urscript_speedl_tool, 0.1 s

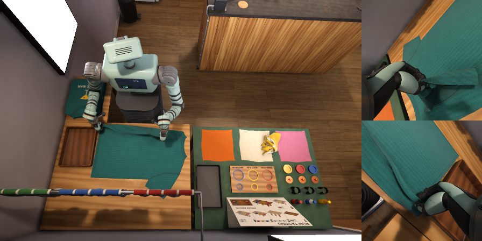R -544 1433 519, 1 88 47, -1 47 -88, 0, tips 18 38 102, 20 50 105, 3 47 105. L -68 1363 412, 1 97 26, 2 -26 97, 0, tips 15 -39 102, 19 -47 105, 6 -44 105. Base. Camera 1495, 4 93 37, 100 -4 0

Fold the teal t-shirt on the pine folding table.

speedl(in_tool([-0.005, 0.016, -0.006, 0.07, -0.04, 0.02]), a=5) # right
rq_move(255) # right
set_thumb([0.000, 0.000, 0.000]) # right
set_index([0.000, 0.000, 0.000]) # right
set_middle([0.000, 0.000, 0.000]) # right
speedl(in_tool([-0.002, -0.032, 0.017, -0.13, -0.06, 0.16]), a=5) # left
rq_move(255) # left
set_thumb([0.000, 0.000, 0.000]) # left
set_index([0.000, 0.000, 0.000]) # left
set_middle([0.000, 0.000, 0.000]) # left
set_base([0.000, 0.000, 0.00])
